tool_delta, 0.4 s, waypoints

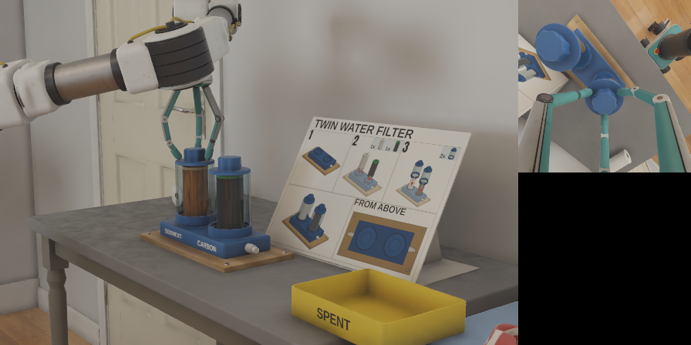R -140 248 1720, 0 100 0, -82 0 58, 57, tips 0 -35 200, 30 17 199, -30 17 200. Camera 444, 0 17 99, 100 1 0

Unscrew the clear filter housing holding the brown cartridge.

R500499500500500497488t500507500i496497500m505497500
